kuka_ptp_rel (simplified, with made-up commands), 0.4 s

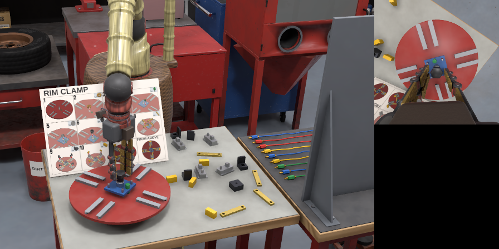R joints 20 30 27 75 1 47 -49, 653 -228 130, 1 0 -100, 47 -88 0, 42. Torso joints 312. Base. Camera 2006 -618 1041, -81 36 -47, 39 92 4

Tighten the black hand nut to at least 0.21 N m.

PTP_REL {A1 -0.14, A2 0.04, A3 0.03, A4 -0.11, A5 -0.53, A6 0.21, A7 -49.31}
